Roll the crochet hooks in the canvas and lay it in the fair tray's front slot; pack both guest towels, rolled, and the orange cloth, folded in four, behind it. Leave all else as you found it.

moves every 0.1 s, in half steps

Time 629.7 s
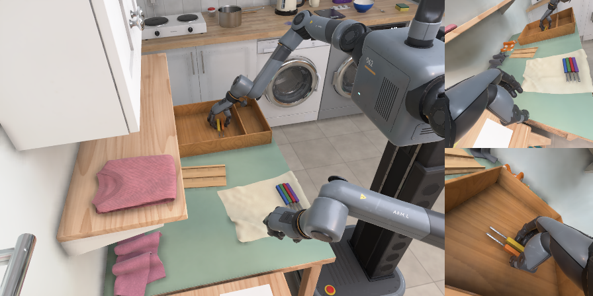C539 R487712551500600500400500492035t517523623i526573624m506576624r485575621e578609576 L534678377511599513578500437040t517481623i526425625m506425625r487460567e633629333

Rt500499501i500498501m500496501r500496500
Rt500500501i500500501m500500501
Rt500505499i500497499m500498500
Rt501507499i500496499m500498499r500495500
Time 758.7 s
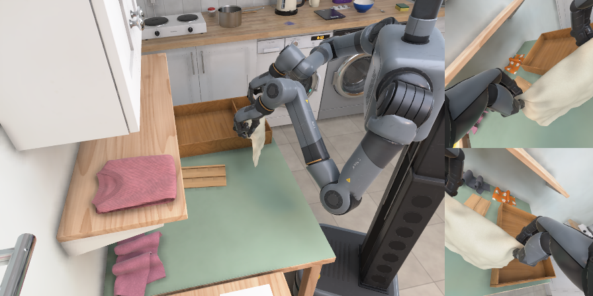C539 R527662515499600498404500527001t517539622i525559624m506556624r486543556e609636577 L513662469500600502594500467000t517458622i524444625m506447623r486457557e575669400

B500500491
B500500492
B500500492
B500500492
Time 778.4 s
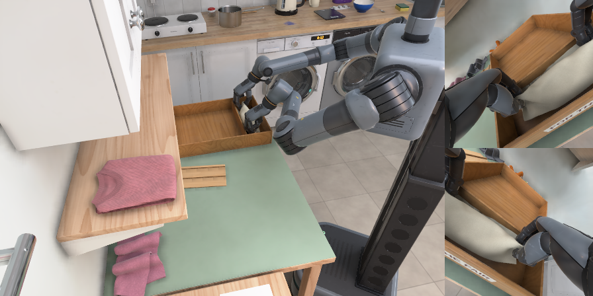C539 R514705579501600499402500478001t518539622i525559624m506555623r486543556e623637578 L523705532500600502599500516000t517458622i524444625m506447623r486457557e546649444

R508506501 L508504501
R506508501 L504506502
R504508500 L502508502
R502510500498498500500 L502510500
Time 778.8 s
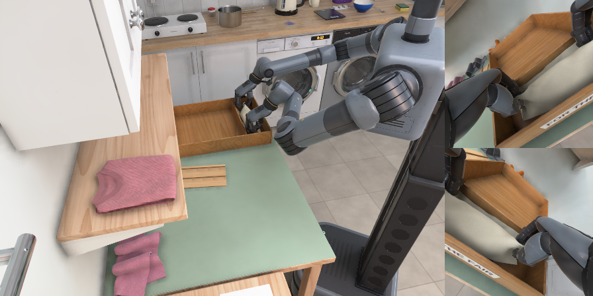C539 R515707579501600498402500478001t518539622i525559624m506555623r486543556e624638578 L524707532500600502599500516000t517458622i524444625m506447623r486457557e547650444

R502510500 L502510498
R500508500500500500500 L502508498
R500506500 L500506500
R502498500 L500498500
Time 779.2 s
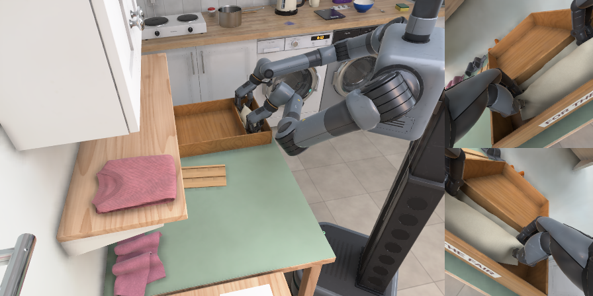C539 R515708579500600498403500478001t518539622i525559624m506555623r486543556e624638578 L525708532500600502599500516000t517458622i524444625m506447623r486457557e547650444

R500498500
L498498500
hold
hold
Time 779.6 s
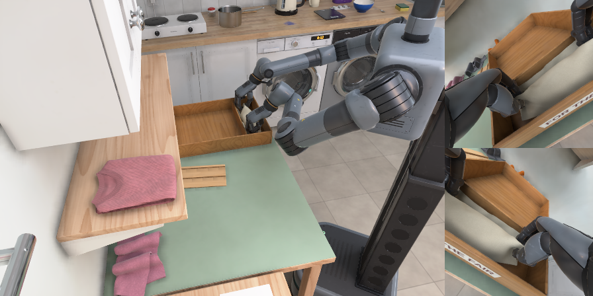C539 R515707579500600498403500478001t518539622i525559624m506555623r486543556e624638578 L524708532500600502599500516000t517458622i524444625m506447623r486457557e547650444

hold
hold
hold
R502500500t502518493i499489497m500492497 Lt503481492i499513495m500508496
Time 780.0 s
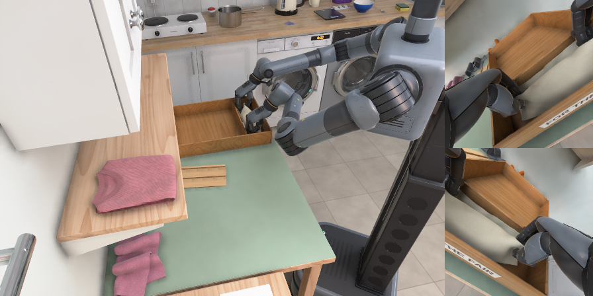C539 R515707579500600498403500478001t518539622i525559624m506555623r486543556e624638578 L524708532500600502599500516000t517458622i524444625m506447623r486457557e547650444

Rt501515494i499491497m500494497 L502500500t501490497i499507498m500504499r500502504
Rt501514495i499492497r500500501 Lt500502501i500500499m500497501r500502507
R502498500t500507498i500495499m500498499r500499504 Lt500506501i500498500m500495501r500500507
Rt500499500i500499500m500502500r500497507 L502498500t500507501m500495501r500500506
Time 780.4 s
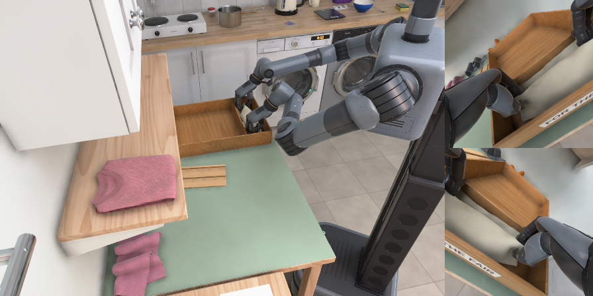C539 R516707579500600498403500478002t517538623i525558625m506555624r487542559e625638578 L525708532500600502599500516002t517461623i524443624m506444624r487458564e547650444

Rt500497501i500501500m500503501r500499505 Lm500496501r500501504
Rt500494501i500503500m500506501r500500506 Lt500504500i500498500m500496500
R502500500t499494501i500504500r500500505 L500500500t500502500m500498500
R502498500t500495500i500504500m500505500r500499503 L502498500t500503500i500497500m500497500
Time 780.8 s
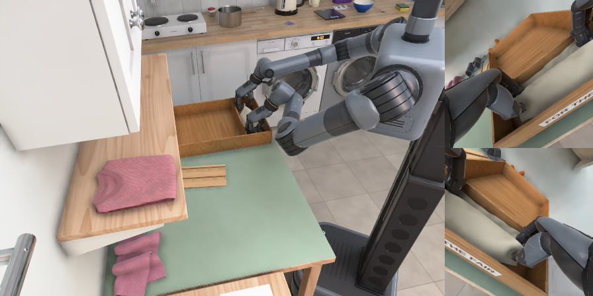C539 R516707579500600498403500478012t517532624i525562625m506561625r487541566e625638578 L525707532500600502599500516009t517466623i525440625m506440624r487460567e547651444

R502496500t500497500m500504500 L502498500m500497501
R502496502t500497500i500503500m500504500 L502496500t500504500i500496500m500496500
R502494502m500504500 L504494500
R502490502t500497500i500503500m500505500 L504490500t500504500i500496500m500496500
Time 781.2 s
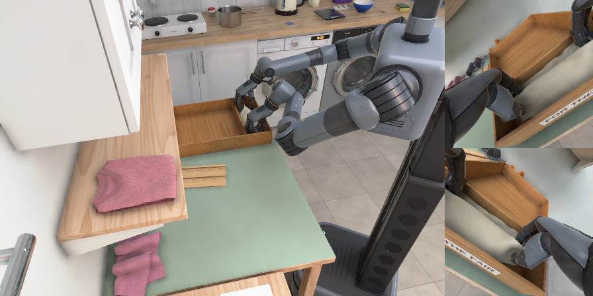C539 R516706580500600498403500478019t517529624i525565625m506565624r487540566e626638578 L525707532500600502599500516016t517470623i525437625m506437624r487460567e547651444

R502488504m500502500 L504488500
R502488504t500497500i500503500m500502500 L502486498t500503500i500497500
R500486502 L502486498m500499500
R500484500t500498500i500502500 L500484498t500502500i500498500m500498500
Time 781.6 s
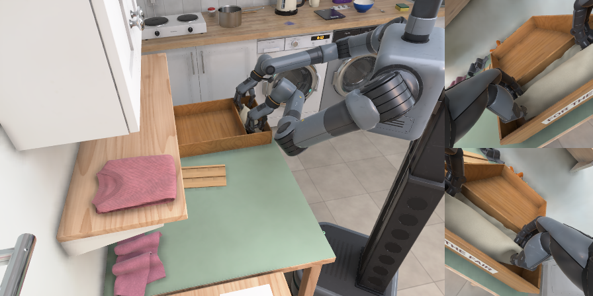C539 R517703580500600498403500478025t517526624i525568625m506568624r487540566e626637579 L526703532500600502599500516023t517473623i525433625m506434625r487460567e547650444

R500482500t500498500m500501500 L500482498
R500480500t500498500i500502500m500501500 L500480498t500502500i500498500m500498500
R500476502i500501500m500501500 L502478498
R500474502i500501500m500501500 L502476496m500499500
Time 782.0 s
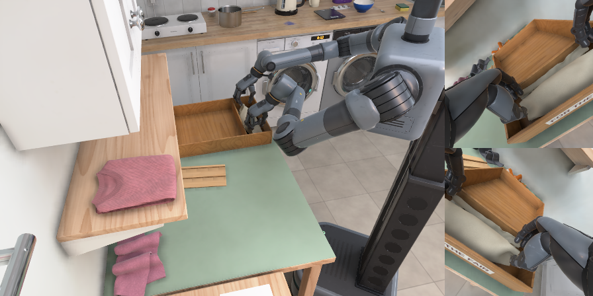C539 R517699581500600498403500477028t517524624i526570625m506569624r487540566e627635580 L526699531500600502599500516027t516475623i526431625m506431625r487460567e546650443

R500474502t500499500 L502474496
R500472502 L501472494
R498468502 L501470492
R498468502 L501468490t500501500i500499500m500499500e487490493
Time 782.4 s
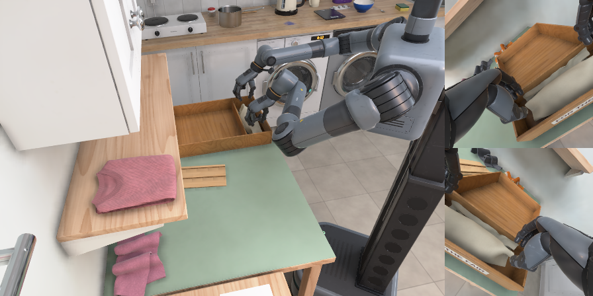C539 R517692581500600498403500478030t517524624i526570625m506570624r487540566e628633582 L526692530500600502599500515028t516475623i526431625m506431625r487460567e545649442

R498470504 L501468490
R498472504 L501472492
R500476504 L501478492
R500482502 L501482494
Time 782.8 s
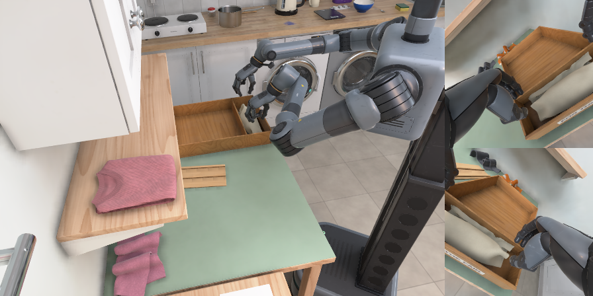C539 R517687582501600498403500478030t517524624i526570625m506570624r487540566e628630583 L527687528500600502599500516029t516476623i526430625m506430625r487460567e543648441

R500486500 L502486496
R500490500 L502492496
L500496498
hold
hold
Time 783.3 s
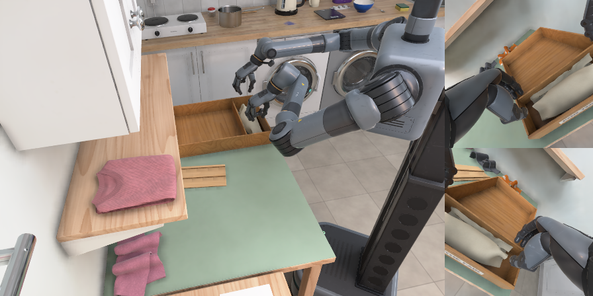C539 R517685582501600498403500477030t517524624i526570625m506570624r487540566e628630583 L527685527500600502599500516029t516476623i526430625m506430625r487460567e542647440

hold
R501498494500502502500 L499498494500504500500
R505496489500506502500t500499500i500501500m500501500 L497496486500506502500t500501500i500499500m500499500
R508492485498508502500 L494494479502510502500
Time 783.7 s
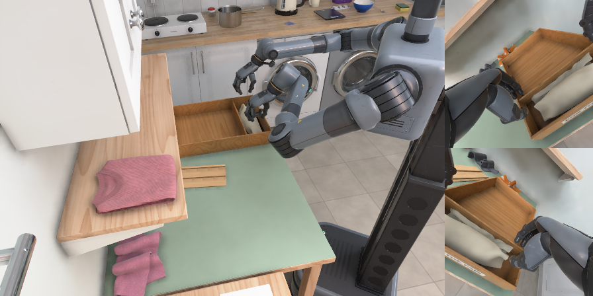C539 R517684581499600498402499480030t516523624i526570625m506570625r487540566e629630583 L526685526499600502599501512030t516476623i526430625m506430625r487460567e542647438

R512490479498510504500i500501500m500501500 L491490475502512504500t500502500i500499500m500499500
R515488472499512506500t500499500 L489486467503514506500
R517486466499514506500t500498500i500501500m500501500 L488486461503518506500i500499500m500499500
R520484462497516506500i500501500m500501500 L485484453503522506500i500499500e479486430
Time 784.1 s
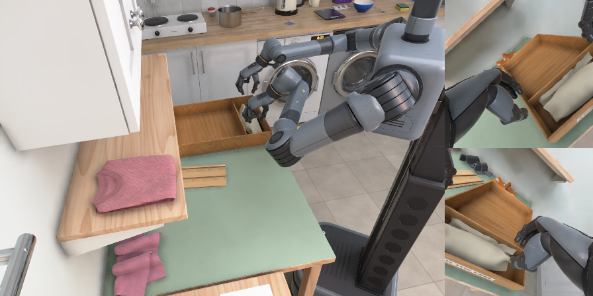C539 R520682574495600497401494490033t516522624i526571625m506571625r487540566e635631584 L524682518496600505600504500033t516478623i526429625m506429625r487460567e538647428

R522482456497518506500i500502500m500502500 L482482448505524506500t500502500i500498500m500498500e478480420
R523482453497520506500e532508499 L482482446505526508500e483478415
R523482453497520508500t500498500i500502500m500502500 L482482448503526508500t501502500i500498500m500498500e491476416
R524482455497520508500i500501500 L482480448503524508500e495472414
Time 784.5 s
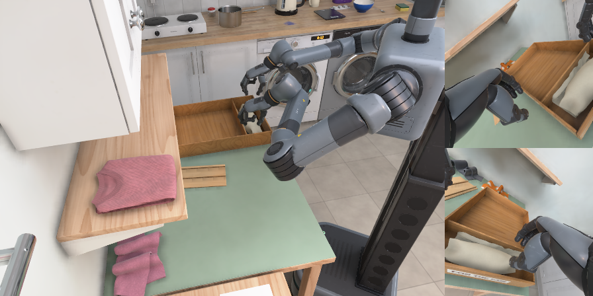C539 R525677564488599496401488505036t516521624i526574625m506574625r487540566e643633583 L519677507491599509598510480036t517480623i526426625m506426625r487460567e535642410

R524482455497520506500i500501500m500501500 L484482447505524506500t500502500i500499500m500499500e501468413
R520484460497518506500 L485484451505522506500
R516484464499516506500t500499500i500501500m500501500 L484486457503520506500i500499500m500499500
R515488470498514504500 L489488467503516506500
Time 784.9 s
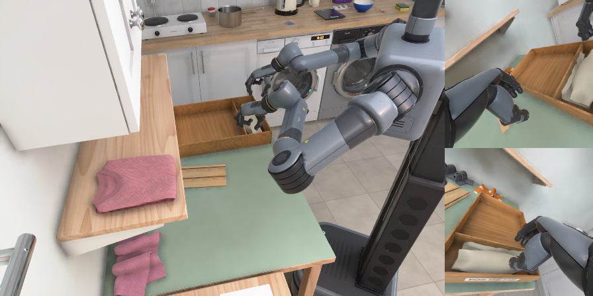C539 R529674555483598496403484519038t516519624i526574625m506575625r487540566e647638581 L516674497489599513593515465039t517481623i526425625m506425625r487460567e536635392

R512492477498510502500 L491490473502512504500
R510494485498508502500 L492492481500510502500
R507496489498506502500 L495496486500508502500
R503498494 L497496492
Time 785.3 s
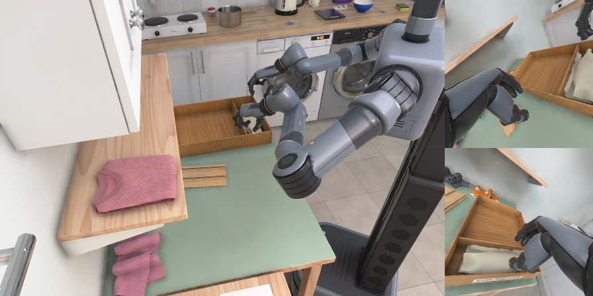C539 R531672552481598496405482525039t516519624i526575625m506575625r487540566e649641579 L515673493488598515589517459039t517481623i526425625m506425625r487460567e537631384

hold
R500500500
hold
B500500501
B500500507
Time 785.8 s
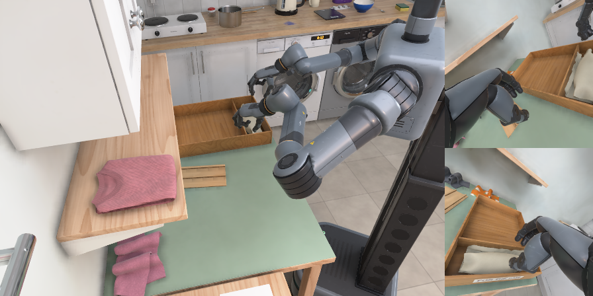C539 R531672552481598496405482524039t516519624i526575625m506575625r487540566e649641579 L514672493488598515590517459039t517481623i526425625m506425625r487460567e538631384

B500500518
R498500498 L500500498 B500500533
R498500496 B500500546
B500500556
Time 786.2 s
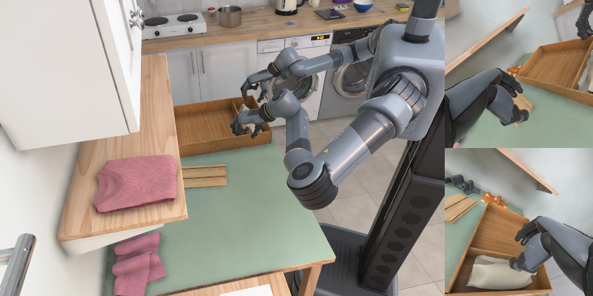C539 R521672540481598493403482514039t516519624i526575625m506575625r487540566e638641579 L512672479486598513593517469039t517481623i526425625m506425625r487460567e544631375

R500498496 L500500496 B500500563
B500500569
R500500498 B500500574
R500500498 B500500575
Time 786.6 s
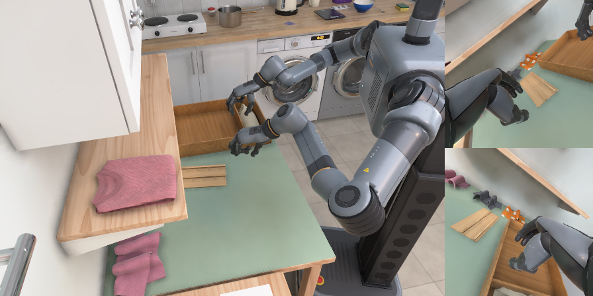C539 R507672513483598490402482493039t516519624i526575625m506575625r487540566e613641577 L510672452484598510598517489039t517481623i526425625m506425625r487460567e564630358

L500500498 B500500575
B500500571
B500500565
L502500502 B500500557
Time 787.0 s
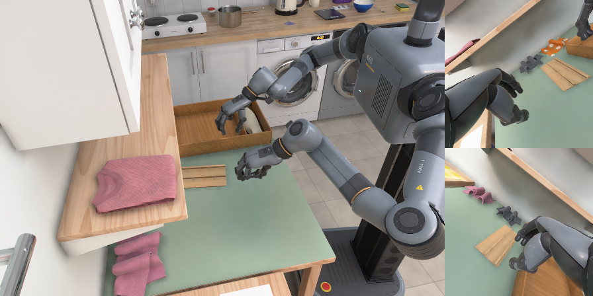C539 R498672484486598487405483473039t516519624i526575625m506575625r487540566e588641568 L515672425482598507598517510039t517481623i526425625m506425625r487460567e587630344

B500500548
R500500504 B500500536
L498500502 B500500523
L498500504 B500500510
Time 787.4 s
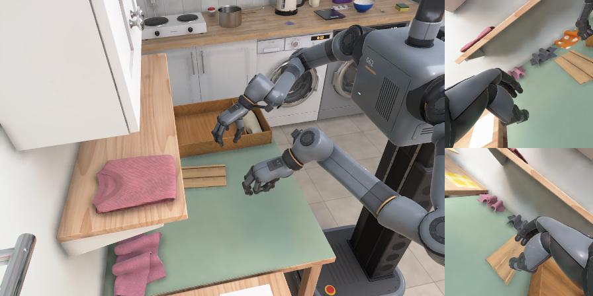C539 R497672470487598485409483463039t516519624i526575625m506575625r487540566e576641562 L518673413481598505596517520039t517481623i526425625m506425625r487460567e601630339

R500500504
hold
hold
hold
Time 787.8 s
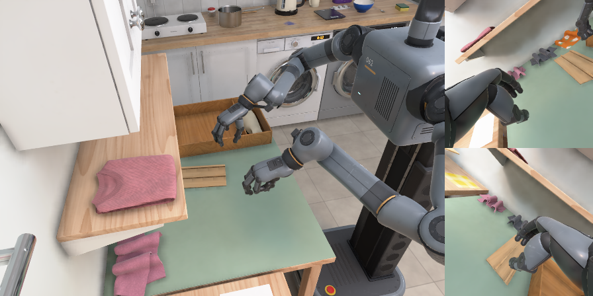C539 R497672471487598485409482463039t516519624i526575625m506575625r487540566e576641562 L518673413481598505596517520039t517481623i526425625m506425625r487460567e601631339

hold
R500502500 L500502500
R500512500e500512500 L500512500e500512500
R500526500e500526500 L500526500e500526500
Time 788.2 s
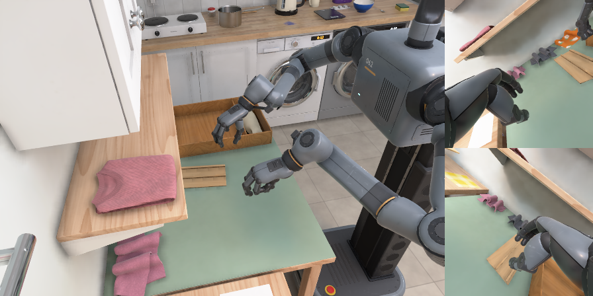C539 R497674471487598485409482463039t516519624i526575625m506575625r487540566e576642562 L518675413481598505596517520039t517481623i526425625m506425625r487460567e601632339

R500540500e500538500 L500540500e500538500
R500550500e502544500 L500550500e502546502
R500548500e502546500 L500548500e502546502
R500544500e502544500 L500542500e500542500
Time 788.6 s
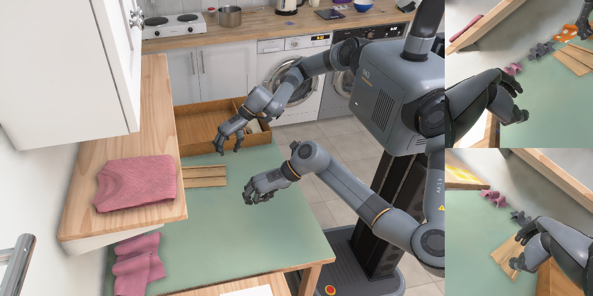C539 R496684471487598485409482463039t516519624i526575625m506575625r487540566e576651562 L518684413482598505597517520039t517481623i526425625m506425625r487460567e601641339

R502544500e500542500 L500542500e500542500
R502540500e500540500 L500540500e500540500
R500536500e500538500 L500538500e500538500
R500536500e500538500 L500536500e500538500
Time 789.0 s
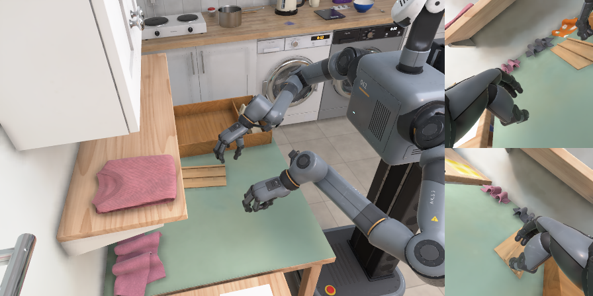C539 R497694471487598485409482463039t516519624i526575625m506575625r487540566e576660562 L518694413481598505596517520039t517481623i526425625m506425625r487460567e601650339

R500538500e500538500 L502536500e500538500
R500534500e498536500 L500534500e500536498
R500522500e496532502 L500524500e498530498
R500508500
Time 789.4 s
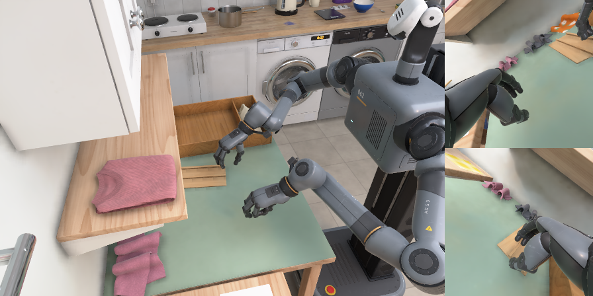C539 R497700471487598485409483463039t516519624i526575625m506575625r487540566e576668562 L518700413481598505596517520039t517481623i526425625m506425625r487460567e601658339

hold
hold
hold
hold
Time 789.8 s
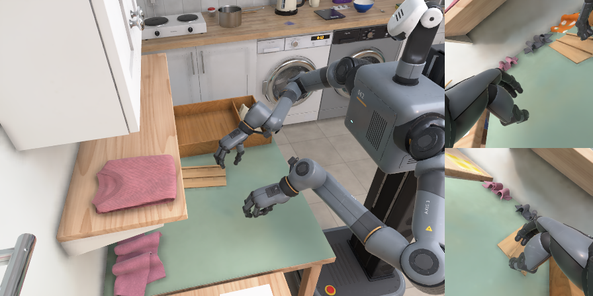C539 R497700471487598485409482463039t516519624i526575625m506575625r487540566e576668562 L518700413481598505596517520039t517481623i526425625m506425625r487460567e601658339

R495500494 L493500495500500502500
R493500489498498504500 L489500489498500504500
R488498481497496506500 L482498484499500506500
R483498476497496506500 L476498480499500508500
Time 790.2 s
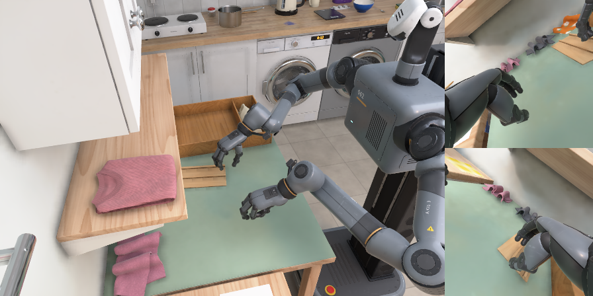C539 R494699468484597483410479462039t516519624i526575625m506575625r487540566e575670560 L515699411478597504596521520039t517481623i526425625m506425625r487460567e602658339

R479496470495496509500 L469498475497500510500
R476498464495496511500 L465498471497500512500
R469496457493494513500 L458496464498500516500
R467494451493494515500 L451494459498500518500
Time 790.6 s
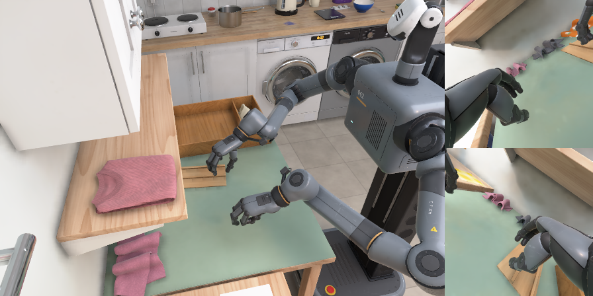C539 R488698459477595479414470460039t516519624i526575625m506575625r487540566e571673555 L506699404468595502593531519039t517481623i526425625m506425625r487460567e603657338

R465494449492494515500 L449494459496502519500e504494496
R465496449492492515500 L449496459496502519500e502496498
R467496449492492515500 L449496459498500518500e502502500
R467494449492494515500 L449494459498500518500
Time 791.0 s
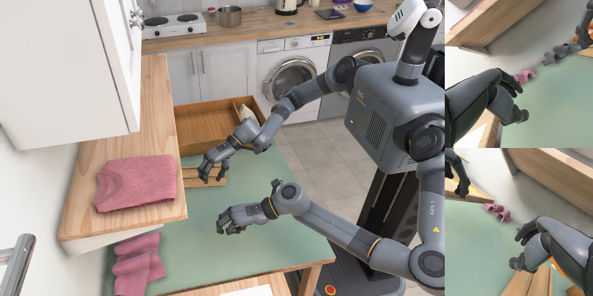C539 R481697449469591473419460457039t516519624i526575625m506575625r487540566e567677546 L496698396457590500589542517039t517481623i526425625m506425625r487460567e604656337

R465494449493494515500 L451494459496500519500
R465496451493494515500 L452496461496500519500
R469496455493494513500 L456498464498500516500
R474498460493494511500 L460496468497500514500
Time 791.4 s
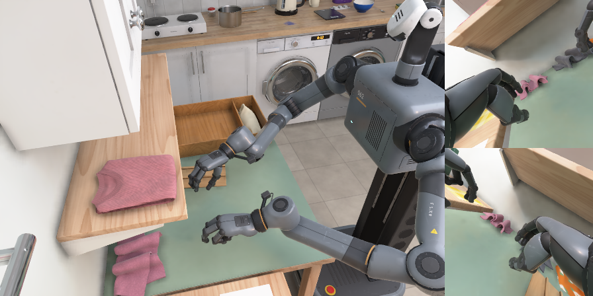C539 R472696437461585466426449456039t516519624i526575625m506575625r487540566e563681536 L484696386445583498582555516039t517481623i526425625m506425625r487460567e604659339

R479496468493494511500 L467496473497500512500e495508507
R483498474495496509500 L474496479499500510500e494504505
R486498481497498506500 L480496484499500508500
R491498487498498504500 L487498489499500506500
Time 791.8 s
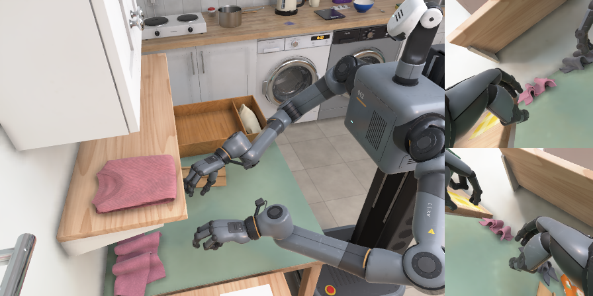C539 R468695431457582462431443456039t516519624i526575625m506575625r487540566e562682530 L478695382439579497578561515039t517481623i526425625m506425625r487460567e603661340

R495498492 L493500495
hold
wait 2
R503498506 L498500502498502500500
R505498512 L496500504496502498500i500501500m500501500
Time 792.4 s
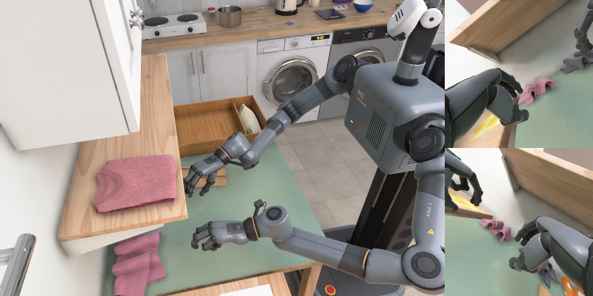C539 R468695431457582462431443455039t516519624i526575625m506575625r487540566e562682529 L477695381438579497578561514039t517481623i526425625m506425625r487460567e602661340

R508498517500500498500 L493498507494502497500
R510496523498500496500 L491498509492504497500t500499500
R513496527498498496500 L489500511488504497500
R515496533500498496500 L487500513485504495500t500498500i500502500m500501500
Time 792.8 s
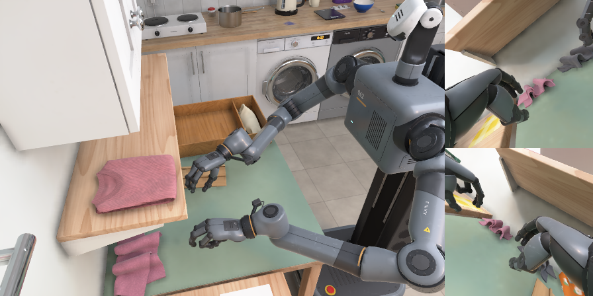C539 R470695436459582461430444455039t516519624i526575625m506575625r487540566e563681535 L475695383440580493579560508038t517481623i526426625m506426625r487460567e599660341

R518494536499498494500 L483500514483506494500t500497500m500503500r500500499
R520494540499498494500e507476550 L480500516483508492500t500499500i500502500m500502500r500500499
R520494540499498494500e509476547 L478502518481508492500t500496499i500502499m500502499
R520494536499498494500e511478543 L478502518481508494500t501491499i500505499m500504499r500500498
